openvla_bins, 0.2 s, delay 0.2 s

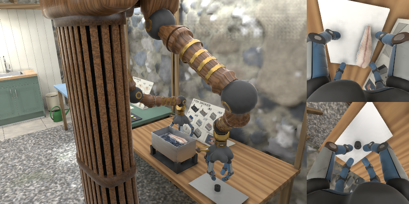R 342 383 1175, 4 95 32, 80 -22 56, 49, tips 0 -35 179, 35 0 179, 0 34 179, -34 0 179. L 217 261 1766, 3 95 32, 2 -32 95, 140, tips 0 80 179, 80 0 179, 0 -80 179, -79 0 179. Base. Camera 862, -4 -95 -32

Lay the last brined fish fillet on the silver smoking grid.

128 128 128 128 128 128 64 128 128 128 128 128 128 128 128 128 128 128 128 117 130 126 129 148 136 183 128 128 128 128 128 128 128 128 128 128 128 128 128 128 128
